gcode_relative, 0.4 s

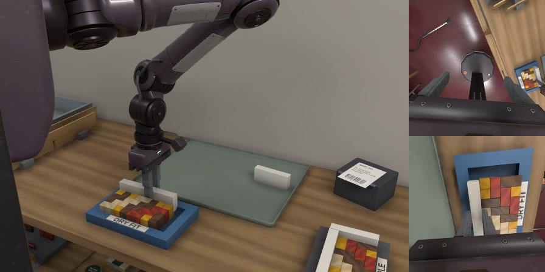R 225 -392 924, -1 0 -100, -52 85 0, 20. L 373 41 1257, 0 0 -100, 0 -100 0, 110. Base. Camera -606 -36 1470, 78 -48 -41, -52 -86 1

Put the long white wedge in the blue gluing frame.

T1 G91 G1 X0.7 Y1.0 Z-8.4 A0.0 B0.0 C0.0 S11.6
